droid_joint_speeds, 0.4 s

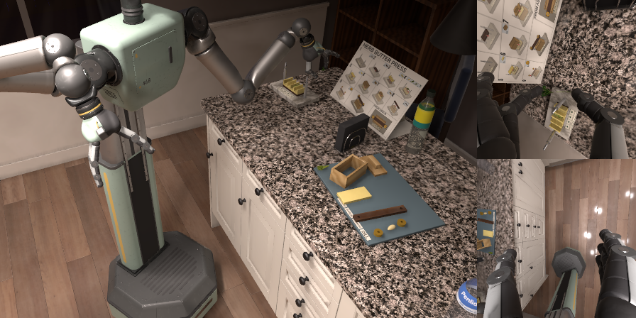R joints 40 114 -5 139 -75 26 -104, 380 -385 451, 43 8 -90, -38 -89 -26, 126, tips 0 -75 145, 23 74 147, 0 74 147, -23 74 147. L joints 25 17 68 105 -32 -105 30, 382 724 239, 30 37 -88, -22 -87 -44, 45, tips 0 33 145, 23 -95 135, 0 -30 147, -23 -98 133. Torso joints 923. Base. Camera 1122 -934 1187, -45 63 -63, 81 58 1

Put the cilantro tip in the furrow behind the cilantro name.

[0.00, 0.00, 0.00, 0.00, 0.00, 0.00, 0.00, 0.00, 0.000, 0.000, 0.000, 0.000, 0.000, 0.000, 0.000, 0.000, 0.000, 0.000, 0.000, 0.000, -0.05, 0.27, 0.42, -0.30, -0.08, -0.03, -0.47, 0.76, 0.000, 0.000, 0.000, 0.000, 0.000, 0.000, 0.000, 0.000, 0.000, 0.000, 0.000, 0.000, 0.000, 0.000, 0.000, 0.000]
